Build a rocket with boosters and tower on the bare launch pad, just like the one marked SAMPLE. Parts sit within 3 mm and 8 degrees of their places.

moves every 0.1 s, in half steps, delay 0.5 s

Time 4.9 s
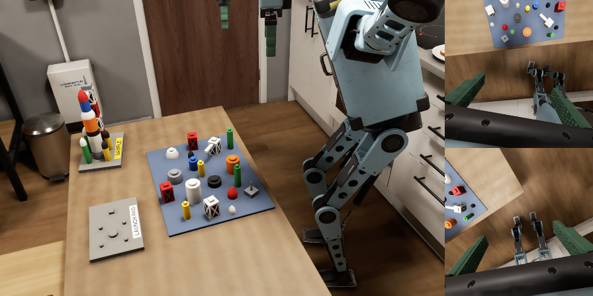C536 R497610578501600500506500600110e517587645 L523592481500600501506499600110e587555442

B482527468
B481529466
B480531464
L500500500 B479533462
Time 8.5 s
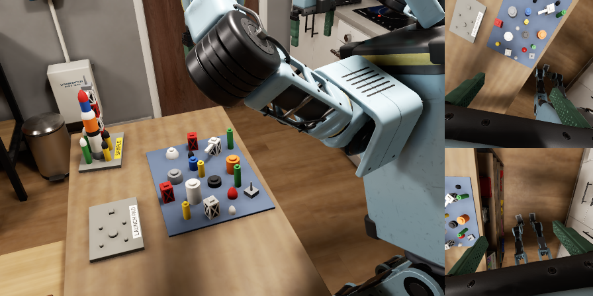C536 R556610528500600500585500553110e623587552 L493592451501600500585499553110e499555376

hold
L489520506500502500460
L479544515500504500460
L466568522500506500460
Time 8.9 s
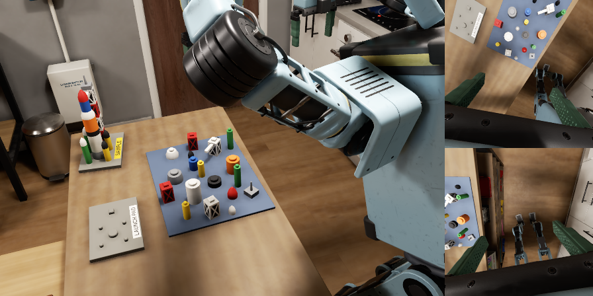C536 R557610529500600499585500553110e623587551 L493592451501600500585499553110e499555376

L459584528500508500470
L456592528498508501500
L456592528498510501500
L456592531501510502500
L454592532501510502500
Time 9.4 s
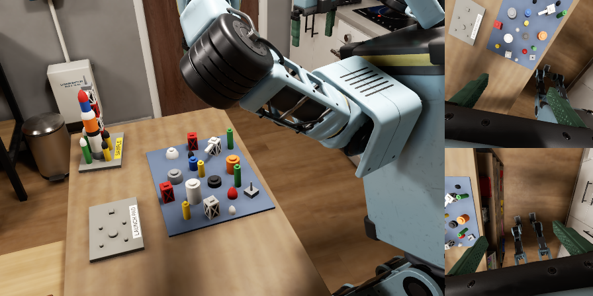C536 R557610528500600500585500553110e623587551 L490599453501600500586499551084e495558378

L453592531501510502500
L453592531501510502500
L454592529501508502500
L456592531501508502500
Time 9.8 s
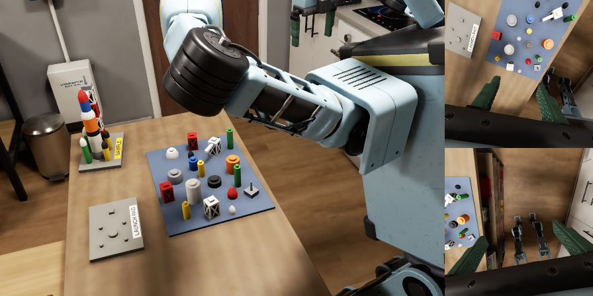C536 R557610528500600500585500553110e623587551 L480619460501600499589500545062e488563384

L454592532500510500500
L454590532500510500500
L457586530501510502500
L460576527501508502500
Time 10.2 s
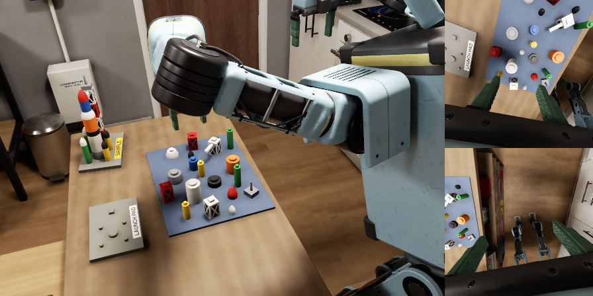C536 R557610528500600500585500553110e623587551 L470639467500600500592500539062e481569394

L469558522501506502500
L481540515
L491518508
L497504503
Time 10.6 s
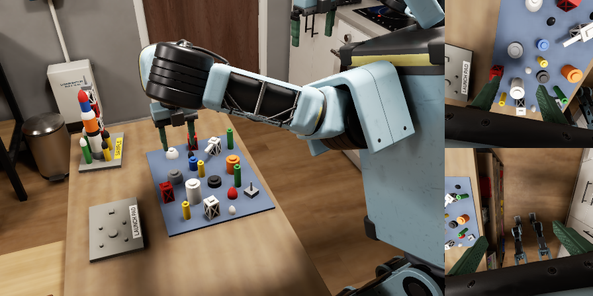C536 R556610528500600500585500553110e623587551 L460660473501600499594499533062e476575407

hold
hold
L501520504
L503542507
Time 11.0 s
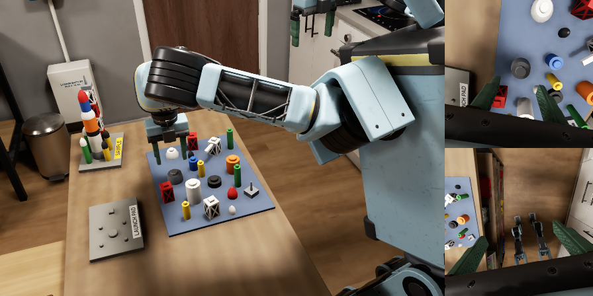C536 R556610528500600500585500553110e623587551 L454672477500600499596500530062e475579414

L502554506
L503556503
L501550502
L500538500
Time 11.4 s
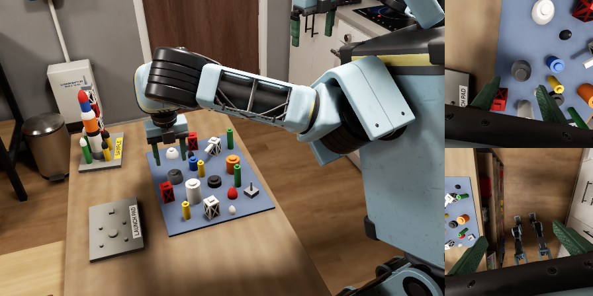C536 R557610528500600500585500553110e623587551 L454672478500600500596500530062e474579415

L500526500
L500518500
L500508500
L502502499500502500500
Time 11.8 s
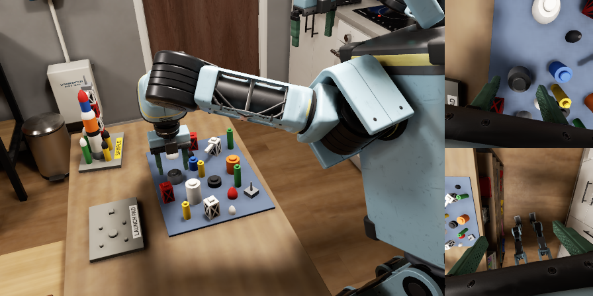C536 R556610528500600500585500553110e623587551 L455684479500600499595500530062e473584420

hold
hold
L500500500500500500460
L500500500500500500460
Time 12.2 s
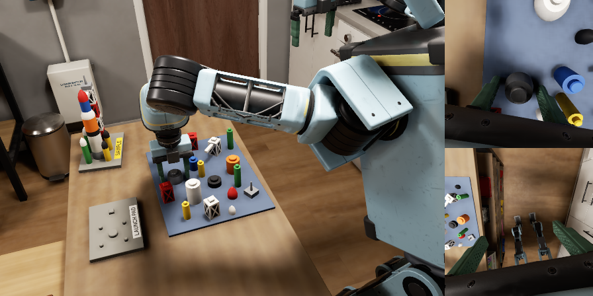C536 R557610528500600500585500553110e623587551 L455689479500600500595500530062e473586422

L500500500500500500460
L500500500500500500460
L500498500500500500490
L497482500500500500490
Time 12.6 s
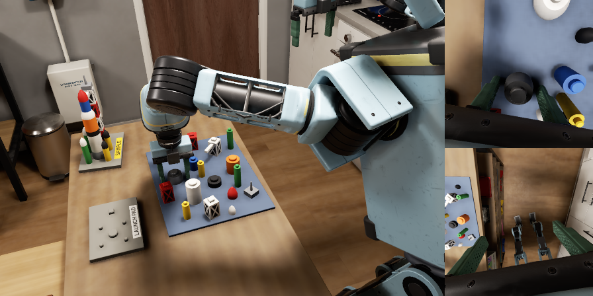C536 R557610528500600500585500553110e623587551 L455689479500600500596500529062e473586422

L490464498500500500490e505480491
L464460491
L435466480
L418478469
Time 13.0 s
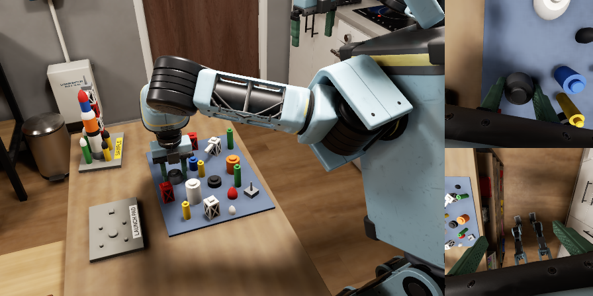C536 R557610528500600499585500553110e623587551 L455689479500600500596500529045e473586422

L416484460
L425486442
L441484427
L455486413
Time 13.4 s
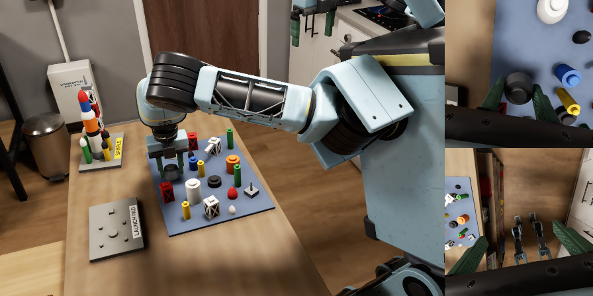C536 R557610528500600499585500553110e623587551 L449682477500600500596500529045e473584418

L466486407498500501500
L471486405
L477488402
L482494401
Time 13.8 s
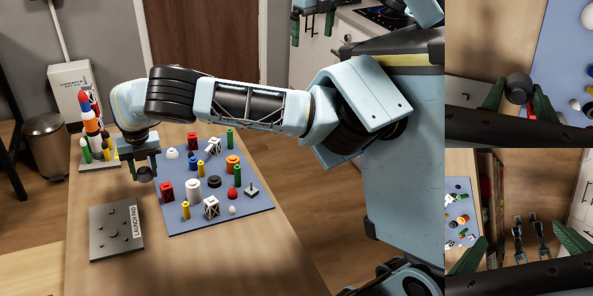C536 R556610529500600499585500553110e623587551 L432678467501600500596499529045e472588410

L484500405
L485512422
L489524442497502500500
L494528467
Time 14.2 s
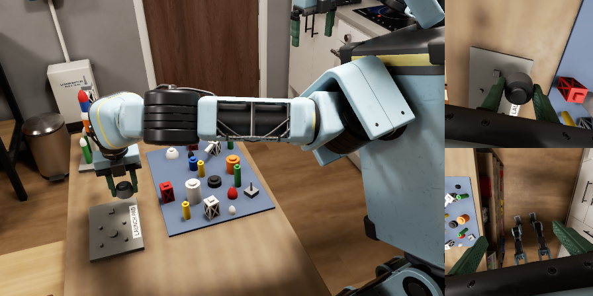C536 R556610528500600499585500553110e623587551 L424675446500600500596500529045e474592392

L498526488
L500516497
L500504500
hold
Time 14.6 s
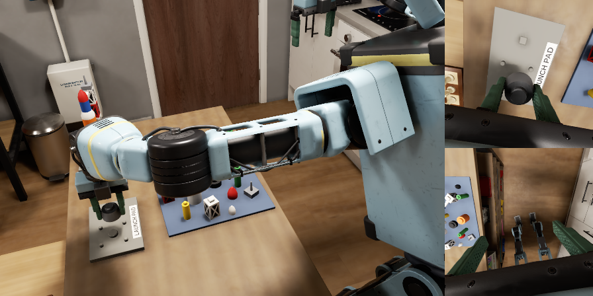C536 R557610528500600500585500553110e623587551 L421677427500600501596500528045e478603378

hold
L501506504
L500512510
L500514510
